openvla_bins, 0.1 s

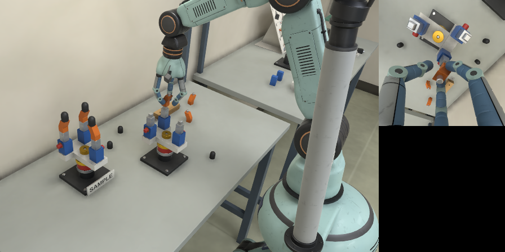R -69 -88 1154, -12 83 54, -83 -38 41, 24, tips 0 -26 146, 16 7 149, -15 7 148. Base. Camera 1609, 11 -82 -57

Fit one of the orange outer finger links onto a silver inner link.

127 130 129 128 128 128 17 128 128 128 128 128 128 128 128 128 128 128 128
